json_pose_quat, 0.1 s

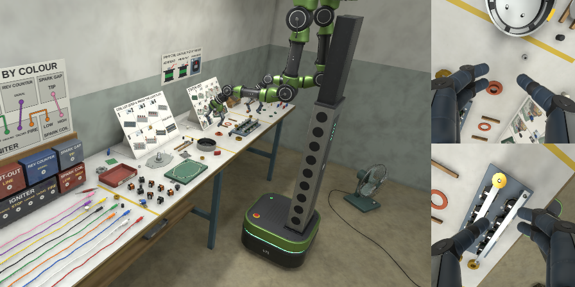R 398 -111 123, 0 0 -100, -79 -62 0, 38, tips 0 -28 145, 12 27 146, -12 27 146. L 476 285 121, 1 -2 -100, 94 35 0, 38, tips 0 28 145, 12 -27 147, -12 -27 146. Base. Camera -473 1907 914, 44 -78 -45, -84 -53 9
{"right": {"position": [0.398, -0.111, 0.123], "rotation": [0.001, -0.899, 0.439, -0.001], "gripper": 0.038, "thumb": [0.000, -0.028, 0.145], "index": [0.012, 0.027, 0.146], "middle": [-0.012, 0.027, 0.146]}, "left": {"position": [0.476, 0.285, 0.121], "rotation": [0.007, 0.568, 0.823, -0.005], "gripper": 0.038, "thumb": [0.000, 0.028, 0.145], "index": [0.012, -0.027, 0.147], "middle": [-0.012, -0.027, 0.146]}, "base": [0.000, 0.000, 0.000]}

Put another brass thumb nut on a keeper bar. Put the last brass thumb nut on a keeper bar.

{"right": {"gripper": 0.039, "index": [0.012, 0.028, 0.146]}, "left": {"position": [0.497, 0.371, 0.122], "rotation": [0.004, 0.485, 0.875, -0.001], "gripper": 0.039, "thumb": [0.000, 0.027, 0.145], "index": [0.012, -0.028, 0.146], "middle": [-0.012, -0.027, 0.147]}}
